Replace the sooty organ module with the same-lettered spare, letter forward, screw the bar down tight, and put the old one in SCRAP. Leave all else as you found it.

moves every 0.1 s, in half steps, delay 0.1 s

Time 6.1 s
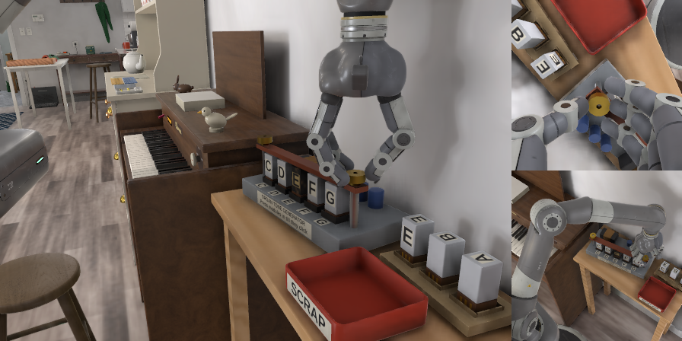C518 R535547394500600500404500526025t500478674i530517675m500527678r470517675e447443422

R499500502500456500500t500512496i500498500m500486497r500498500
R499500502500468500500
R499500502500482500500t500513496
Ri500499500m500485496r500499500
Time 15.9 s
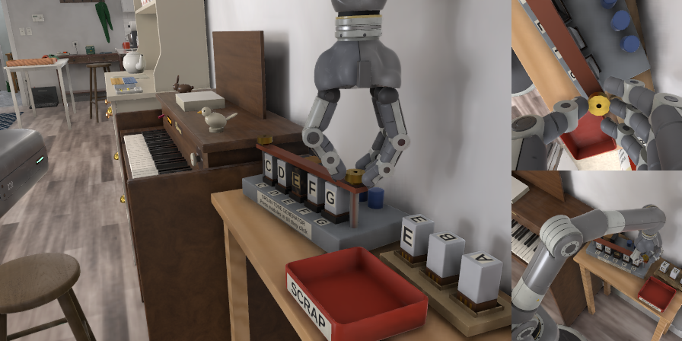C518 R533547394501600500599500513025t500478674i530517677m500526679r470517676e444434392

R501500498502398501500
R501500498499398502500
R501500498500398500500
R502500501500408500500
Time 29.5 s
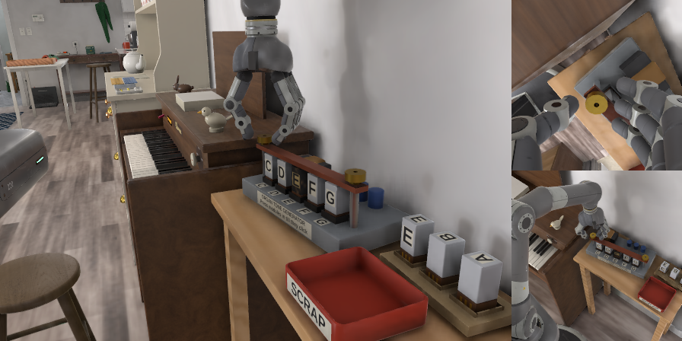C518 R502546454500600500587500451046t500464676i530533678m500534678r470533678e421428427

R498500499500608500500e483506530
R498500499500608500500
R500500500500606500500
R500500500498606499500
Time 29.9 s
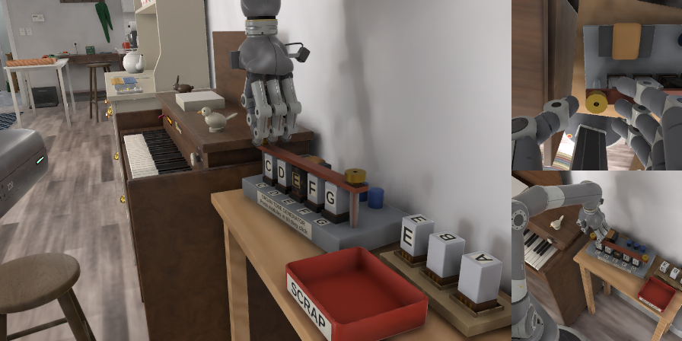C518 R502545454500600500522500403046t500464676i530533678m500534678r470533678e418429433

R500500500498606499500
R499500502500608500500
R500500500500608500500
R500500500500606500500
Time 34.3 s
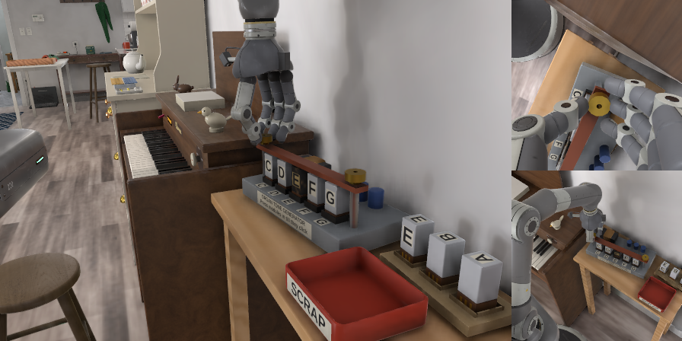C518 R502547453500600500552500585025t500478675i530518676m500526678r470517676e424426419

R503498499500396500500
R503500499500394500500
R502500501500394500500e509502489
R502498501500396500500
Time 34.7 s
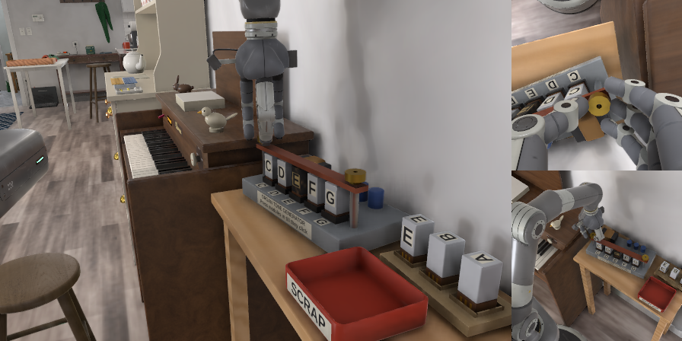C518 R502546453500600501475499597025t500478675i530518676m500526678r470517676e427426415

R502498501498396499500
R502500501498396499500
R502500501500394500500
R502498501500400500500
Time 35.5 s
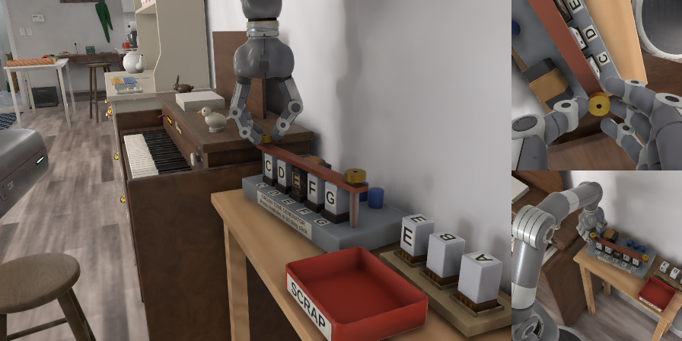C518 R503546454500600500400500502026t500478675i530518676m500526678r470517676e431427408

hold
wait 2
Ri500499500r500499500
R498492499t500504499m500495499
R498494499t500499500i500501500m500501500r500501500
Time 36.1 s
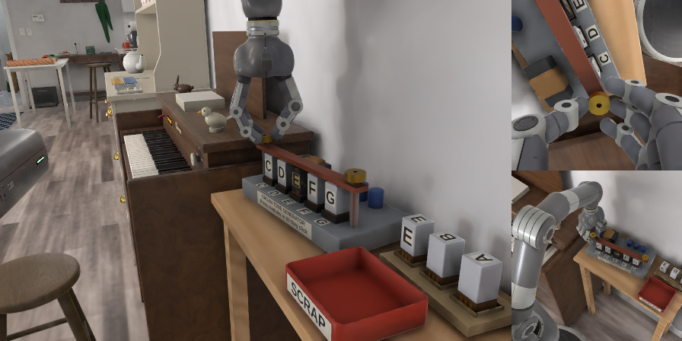C518 R503546454500600500400500502026t500477675i530517676m500526679r470516676e430427408

R496496500500502500500t500498500i500503500m500502500r500503500
R496500500500514500500t500497500i500504500m500503500r500504500
R496502500500530500500t500496500i500505500m500504500r500505500
R497500501499552502500t500489500i500511501m500508499r500512501
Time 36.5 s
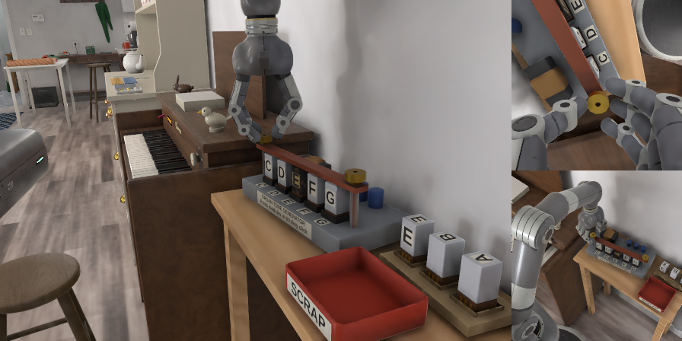C518 R503545454500600500400500510031t500475676i530520676m500529679r470519676e430426409

R497498501499572502500i500511501m500505499r500513501
R500500500500588500500i500509501m500502499
R500500500500598500500i500505501r500506501
R500500500500602500500i500503501e488498523
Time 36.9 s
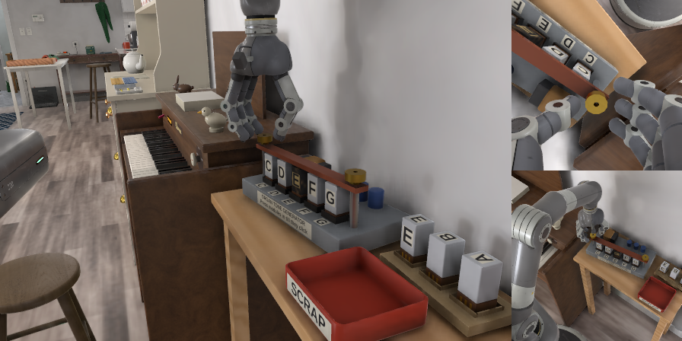C518 R502545454500600500423500563045t500465676i530531677m500534678r470531677e428426412

R500500500500602500500
R499500502500602500500
R501500498500602500500
R501500498500602500500
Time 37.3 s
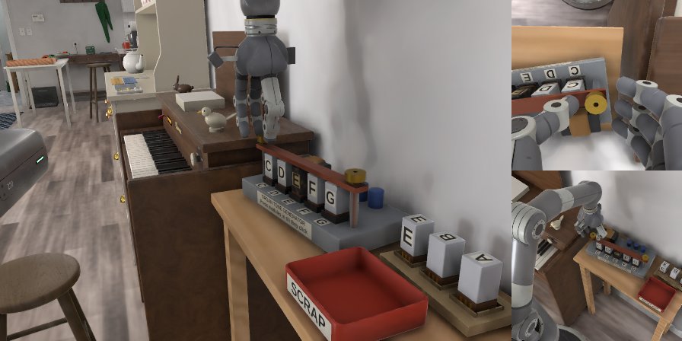C518 R502545454500600500490500600046t500464676i530533678m500534678r470533678e426426416

R500500500500602500500
R499500502500602500500
R500500500500602500500
R500498500500602500500
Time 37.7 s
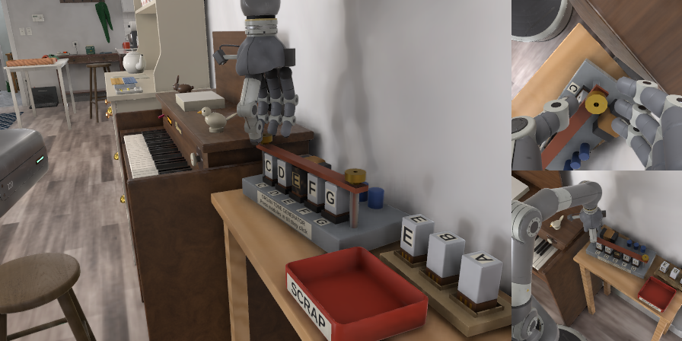C518 R502545454500600500564500577046t500464676i530533678m500534678r470533678e424426420

R500500500500602500500
R500500500500602500500e487504527
R501500498500604500500
R500500500500606500500
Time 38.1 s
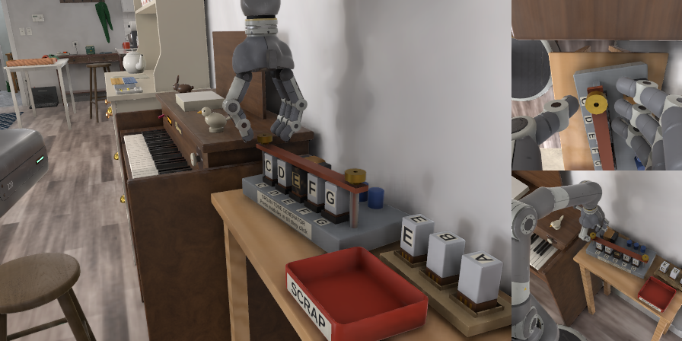C518 R502545454500600500600500508046t500464676i530533678m500534678r470533678e422427425

R499500497500606500500
R498500499500606500500
R500500500500608500500
R500500500500608500500
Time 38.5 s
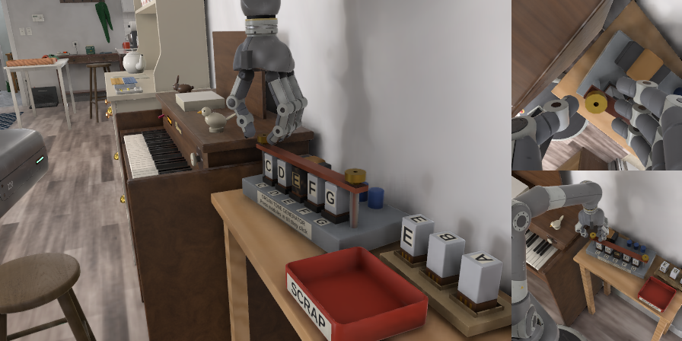C518 R502545454500600500574500433046t500464676i530533678m500534678r470533678e419428430

R500500500500606500500
R498500499500606500500
R500500500500608500500e483516541
R500500500500608500500
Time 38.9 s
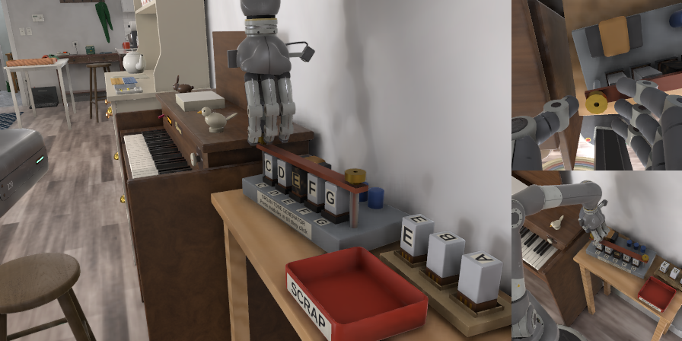C518 R502545454500600501500501400046t500464676i530533678m500534678r470533678e416431437

R500500500497606501500
R498500499499606502500
R500500500500606500500
R500500500498606499500
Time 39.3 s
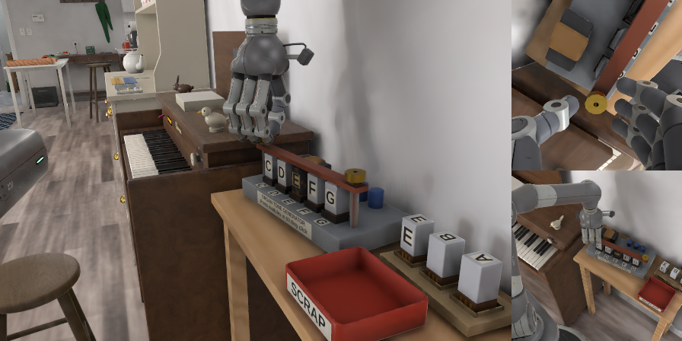C518 R502545454500600500427500432046t500464676i530533678m500534678r470533678e413435447

R500502500500608500500
R500502500500600500500
R500504500500584500500e485542552
R500504500500560500500e488546552
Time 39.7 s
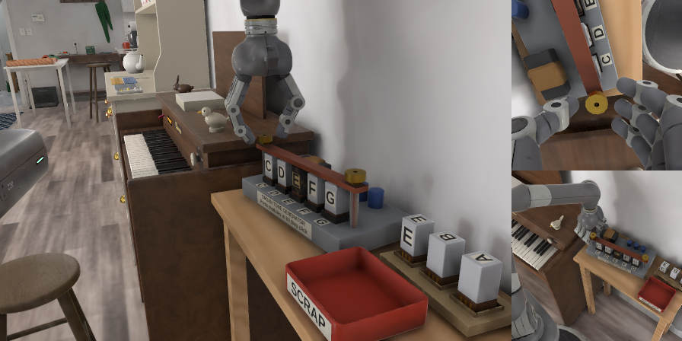C518 R502545454500600500400500504046t500464676i530533678m500534678r470533678e409443458

R500502500500528500500
hold
hold
hold
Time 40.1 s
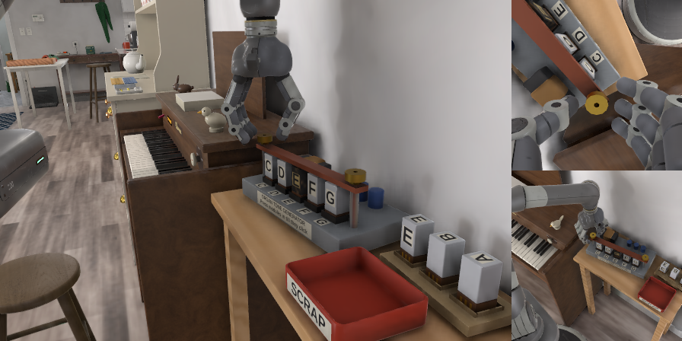C518 R502546454500600500403500524046t500464676i530533678m500534678r470533678e408447461

R503502499t500507500i500493500m500492500r500492500e502510508
R506504499t500512500i500488500m500488500r500488500e503516514
Rt500512500i500488500m500488500r500488500
Ri500494500m500494500r500498500
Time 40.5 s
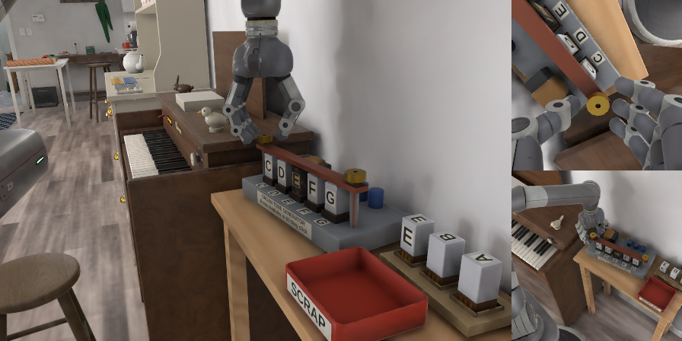C518 R503546454500600500403500523032t500471676i530525678m500526678r470525678e409449463

Rt500500499i500501499m500499499r500501499
R501500498500496500500t500502498i500501499m500497498r500500499
R501500498500480500500t500506497i500499499m500495498r500497499e502502501
R500500500500458500500t500507497r500496499
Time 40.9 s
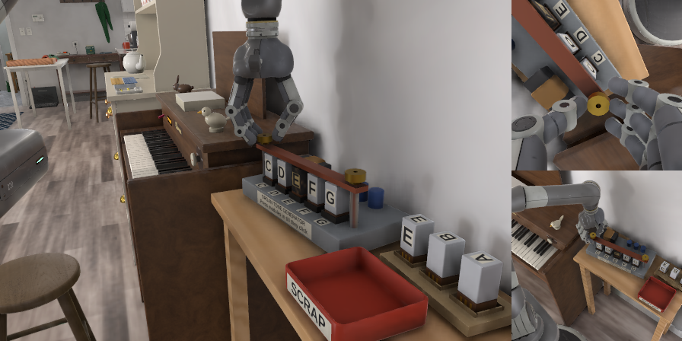C518 R503546454500600500402500520027t500476675i530523677m500526678r470523677e409449463

R502500501498430499500t500508498i500495499m500492498r500495499
R500500500500406500500r500496499
R499500502500400500500m500491498
R499500502500400500500t500507498i500498500r500498500e515456443
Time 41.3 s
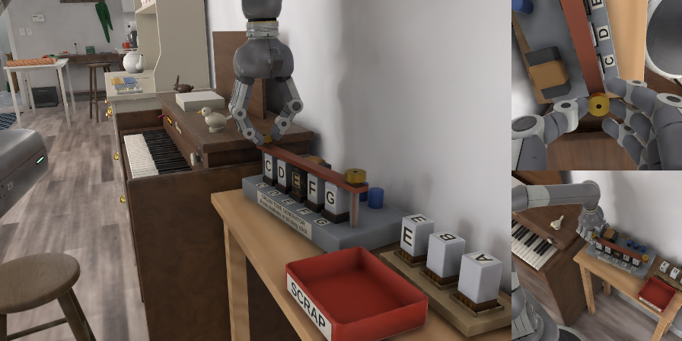C518 R503547454500600500407500463024t500478674i530519677m500525678r470518676e411441455

R499500502500398500500i500498500m500490498r500498500
R499500502500396500500t500507498
R497500501500396500500
R497500501500396500500t500508498i500499500m500489497r500499500
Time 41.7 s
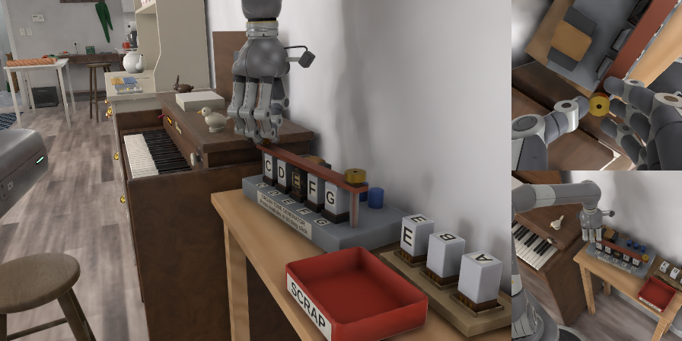C518 R502546455500600499462499408024t500478674i530517676m500526679r470516676e414434444

R498500499500396500500
R498500499502396501500
R498500499502396501500
R497500498500396500500
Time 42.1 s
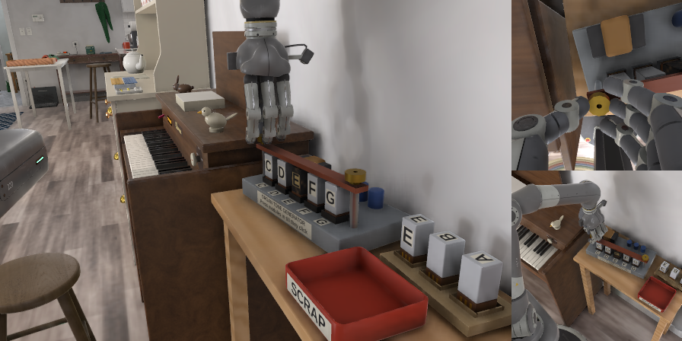C518 R502546455500600500540500408024t500479675i530516676m500526679r470516676e418430435

R497500498500396500500
R499500497502396501500
R499500497502396501500i500499500m500488497r500499500
R499500497500394500500
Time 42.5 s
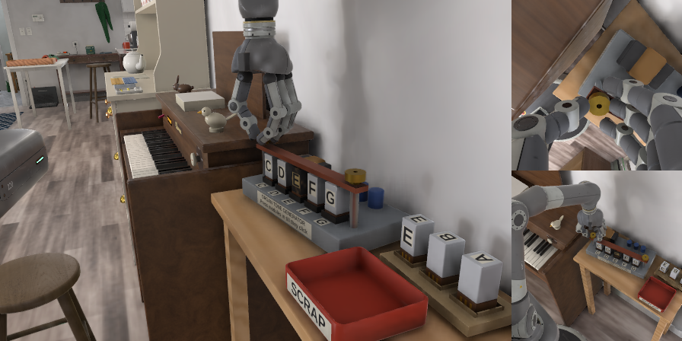C518 R501546454500600500594500465024t500479675i530516676m500526679r470516676e420428428

R499500497500394500500e507496481
R499500497500396500500
R501500498500396500500
R501500498500396500500
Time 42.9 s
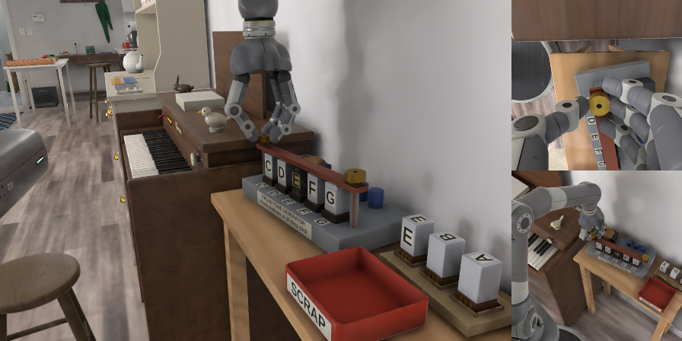C518 R501546454501600500590500544024t500479675i530515676m500526679r470515676e422427423

R501500498499396502500
R501500498499396502500
R503500499500396500500
R503500499500394500500
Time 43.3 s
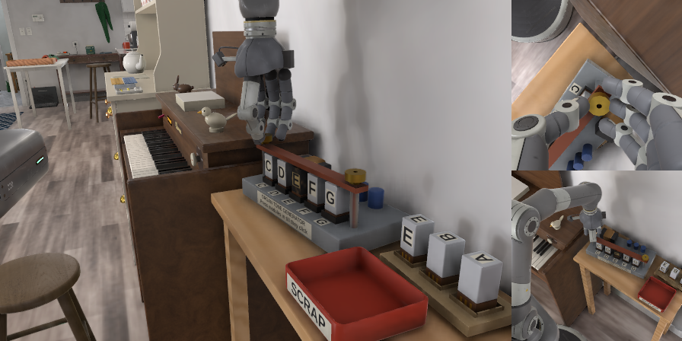C518 R502546453500600500531500595024t500479675i530515676m500526679r470515676e425426418

R502500501500394500500
R502500501500396500500
R502500501500396500500e509502489
R502500501499396502500
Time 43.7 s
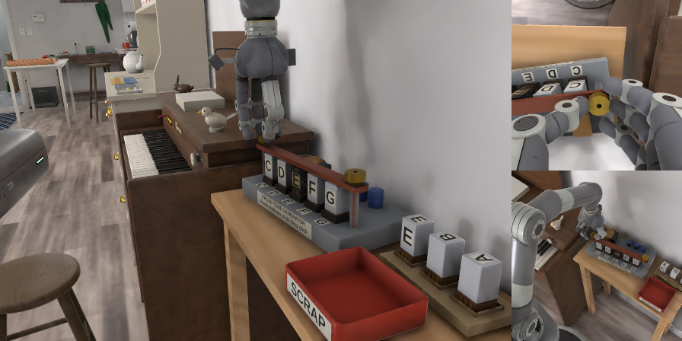C518 R503546453501600500452500588023t500479675i530515676m500525679r470515676e427426414

R502500501499396502500
R502500501500396500500
R499500502500408500500
R499500502500428500500
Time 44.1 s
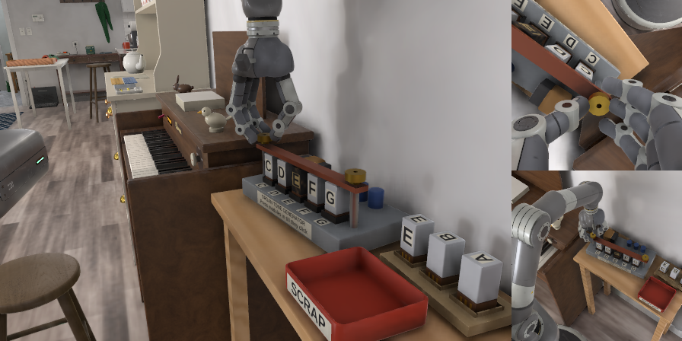C518 R503546454500600500404500528024t500479675i530515676m500525679r470515676e429427411

R500498500500458500500
R500494500
R500494500500498500500
hold
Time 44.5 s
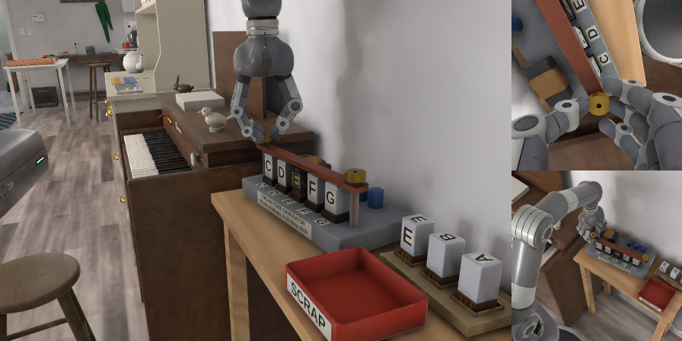C518 R503546454500600500400500501024t500478675i530515676m500525679r470515676e430427410

Rt500509497i500499500m500487496r500499500
hold
Rt500507498m500489497
Rt500503499m500496499
R498494499t500499500i500501500m500501500r500501500
Rt500498500i500503500m500502500r500503500
R496498500t500496500i500505500m500503500r500505500
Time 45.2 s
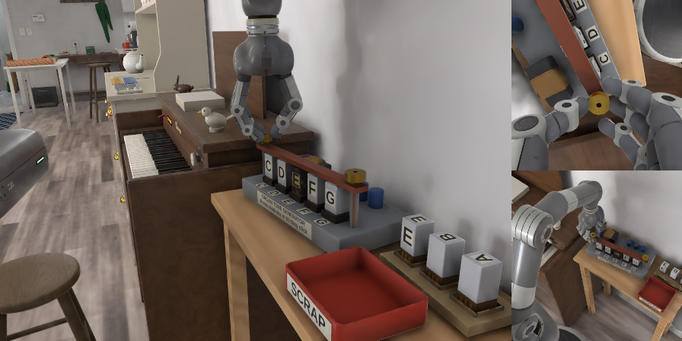C518 R503545454500600500400500502026t500477675i530515676m500527679r470515676e430427410

R496502500500512500500t500495499i500506500m500504499r500506500
R497502501500528500500t500488500i500514501m500509499r500515501
R497500501500548500500t500489500i500514501m500505499r500514501
R498498499500568500500i500511501r500511501
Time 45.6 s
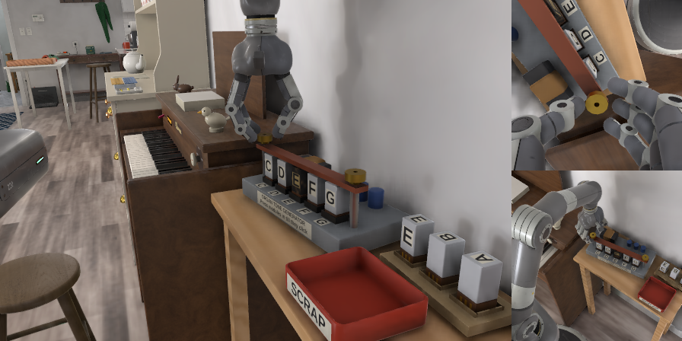C518 R502545454500600500403500523042t500468675i530527677m500534679r470527677e429426410

R500498500500586500500t500496501r500506501
R500500500500598500500
R500500500500604500500e488498523
R500500500500604500500i500501501
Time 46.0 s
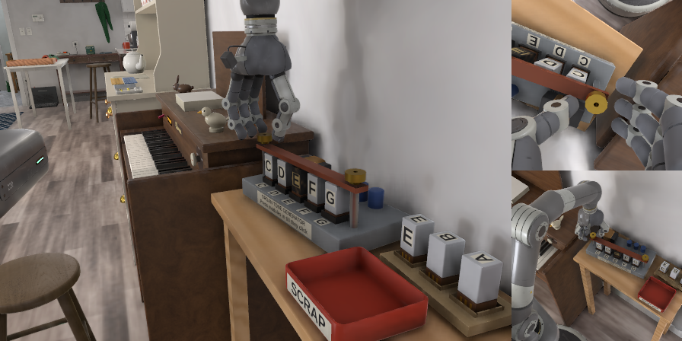C518 R502545454500600500442500582046t500464676i530532677m500534678r470533678e427426414

R499500502500604500500
R500500500500604500500
R501500498500604500500
R500500500500604500500
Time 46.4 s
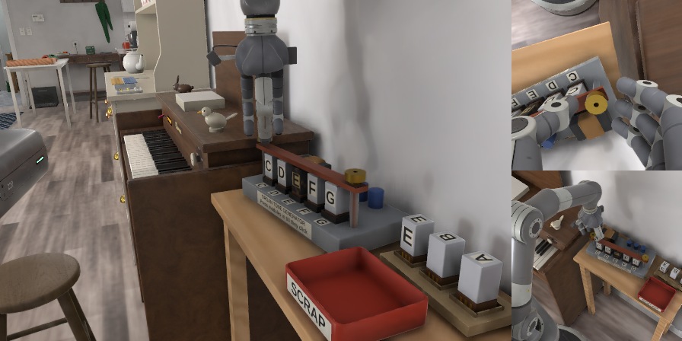C518 R502545454500600500519500598046t500464676i530533678m500534678r470533678e425426418

R500500500500604500500
R500500500500604500500
R501500498500604500500
R500500500500604500500e485504526
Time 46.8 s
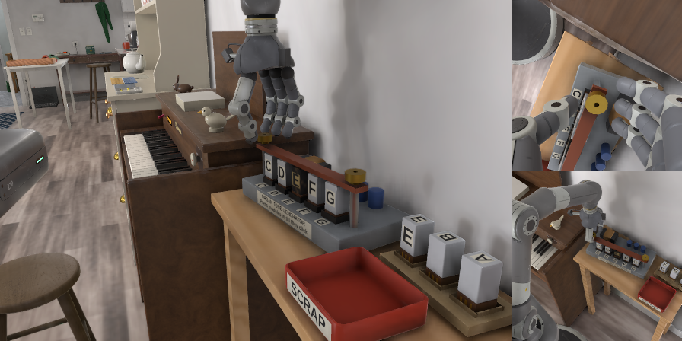C518 R502545454500600500584500555046t500464676i530533678m500534678r470533678e423427422

R500500500500604500500
R500498500500604500500
R501498498500604500500
R498500499500604500500
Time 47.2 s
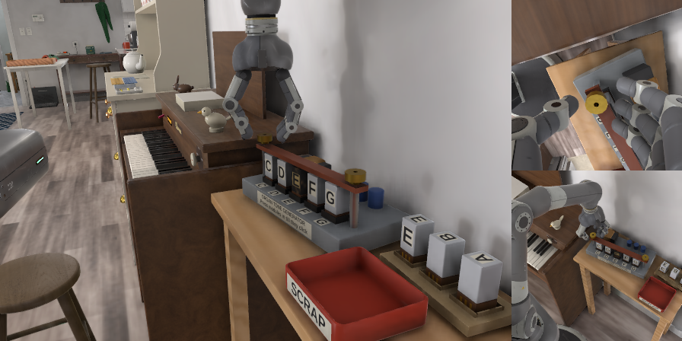C518 R502545454500600500599500488046t500464676i530533678m500534678r470533678e421428426

R499500502500604500500
R500500500498602499500
R501500498498604499500
R498500499500604500500e484510535
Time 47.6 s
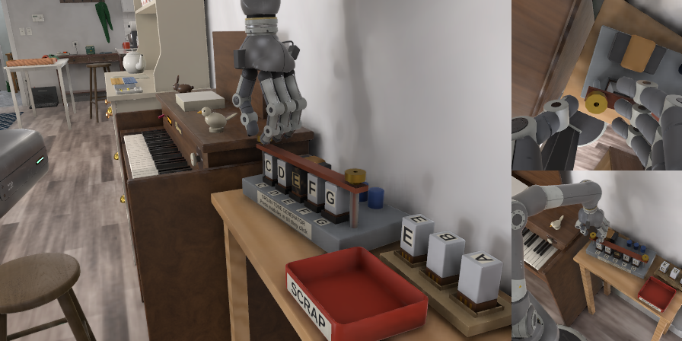C518 R502545454500600500552500414046t500464676i530533678m500534678r470533678e418429433

R498500499500604500500
R500500500500604500500
R500502500500604500500
R500502500500602500500
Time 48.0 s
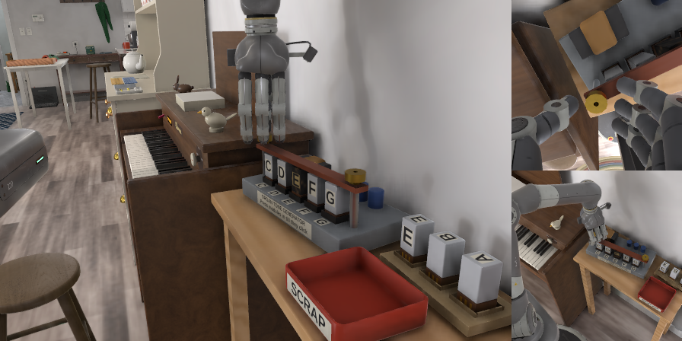C518 R502545454500600500474500403046t500464676i530533678m500534678r470533678e415432441

R500502500500588500500
R500504500500570500500
R500502500500542500500
hold
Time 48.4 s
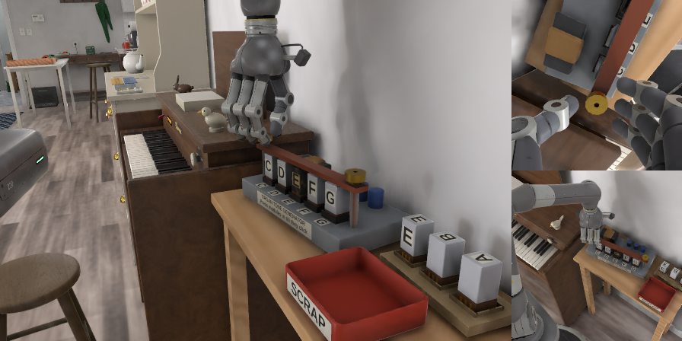C518 R502546454500600500428500430046t500464676i530533678m500534678r470533678e413436447

R498500499500502500500
hold
R500500500t500504500i500496500m500496500r500497500
R503502502t500513500i500488500m500488500r500489500
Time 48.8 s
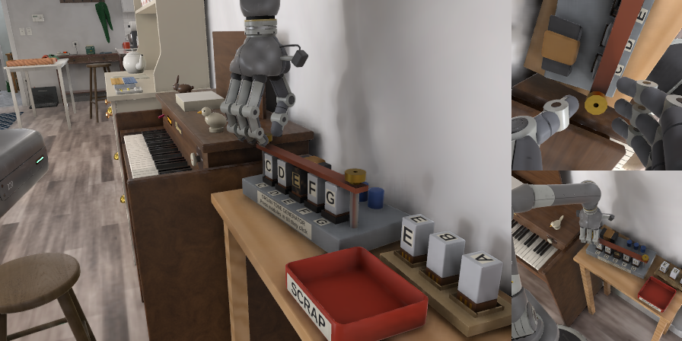C518 R502546454500600500428500431045t500465676i530533678m500533678r470533678e412436447

R505504503i500487500m500487500r500488500
Rt500512500i500488500m500488500r500488500
Rt500502499i500499499m500498499r500500499
Rt500504498i500500499m500497498r500501499
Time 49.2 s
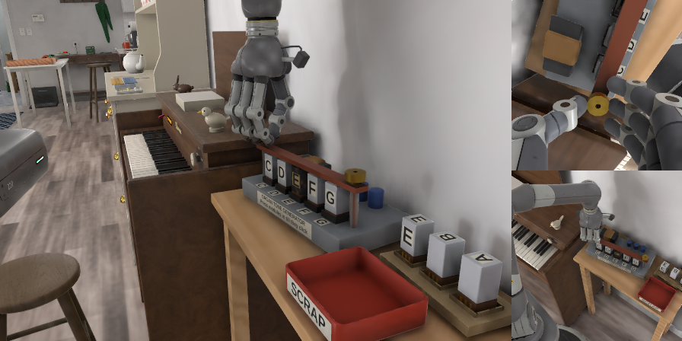C518 R502546454500600500428500431025t500476677i530520678m500525679r470521678e413436448

R502502501500498500500t500507496i500499498m500495497r500500499
R502500501500482500500t500509496m500493497
R500500500500462500500t500509497i500495499m500491498r500495499
R497498501500436500500
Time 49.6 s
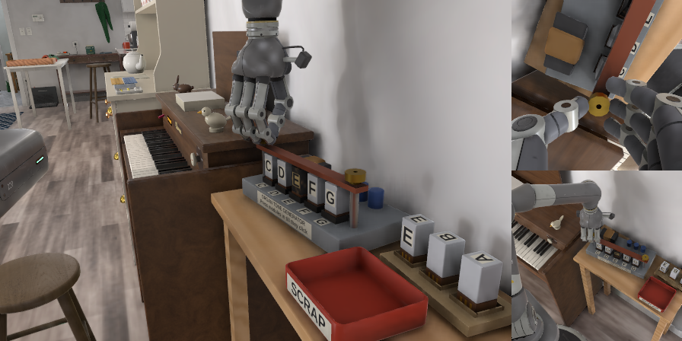C518 R503546455500600500439500421024t500478675i530519677m500525678r470521677e414435446

R497498501500414500500
R497500501501404498500m500490498
R497500501501402498500r500499500
R497498498500402500500t500508498i500499500
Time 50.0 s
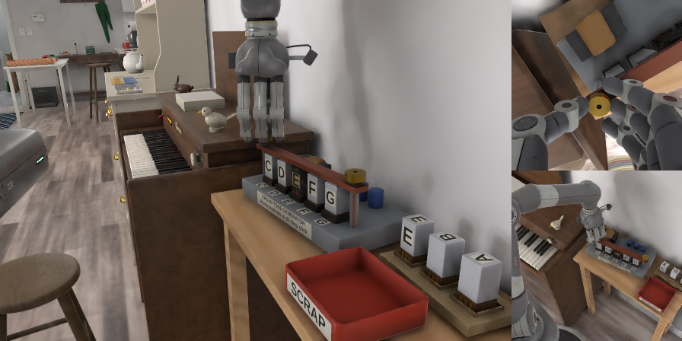C518 R502546455500600500504500400024t500478675i530516676m500526679r470518676e416431438

R498500499500402500500m500489497r500499500
R498500499500402500500e509492475
R497500498500402500500t500508498i500499500m500487497r500499500
R497500498502402501500
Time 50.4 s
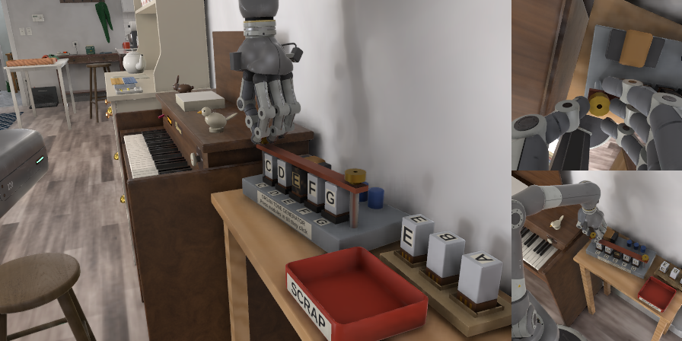C518 R502546455501600500565499424024t500479675i530515676m500526679r470517676e418429433

R499500497501402503500
R499500497500402500500
R499500497500402500500t500509497i500499500m500486496r500498500
R499500497500404500500
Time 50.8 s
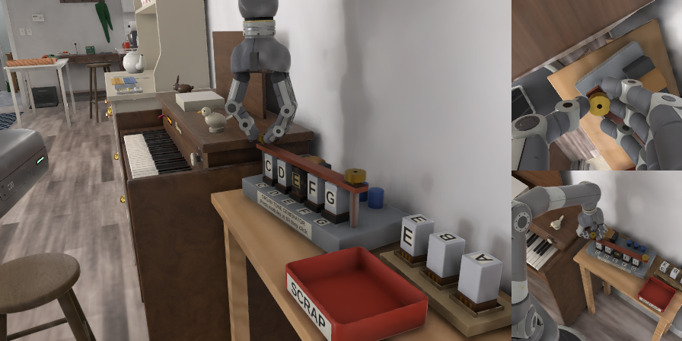C518 R501546454500600500600500499023t500479675i530515676m500526679r470516676e421427426

R501500498500404500500
R501500498500402500500
R501500498499402502500
R502500497499402502500
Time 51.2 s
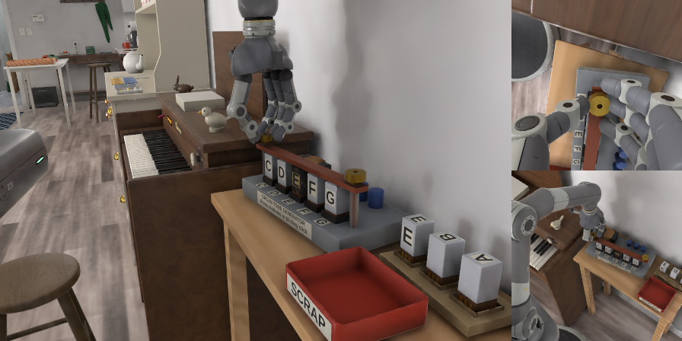C518 R502546454500600500574500567023t500479675i530514676m500526679r470515676e423426421

R502500497500402500500e509498487
R501500498500402500500
R502500501500404500500
R503500499500414500500
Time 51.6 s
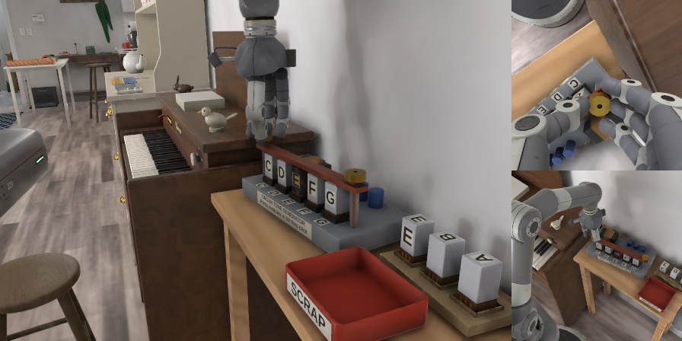C518 R502546453500600500508500600023t500479675i530514676m500526679r470515676e425426417

R503500499500430500500
R500496500500460500500
R500494500
hold
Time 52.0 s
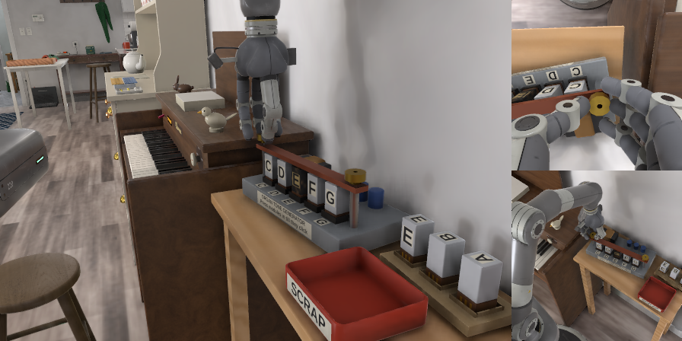C518 R502545453500600500475500597023t500479675i530514676m500526679r470515676e426426415

R500498500
hold
hold
R499482497500506500500
R498468492500518500500
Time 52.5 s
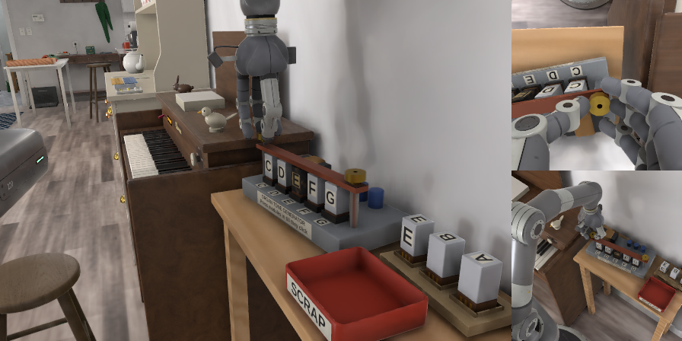C518 R502544453500600500477500597023t500479675i530514676m500526679r470515676e425425415

R496474476500548500500i500499500m500485495
R493492462500576500500
R494500458500588500500
R493500455500592500500
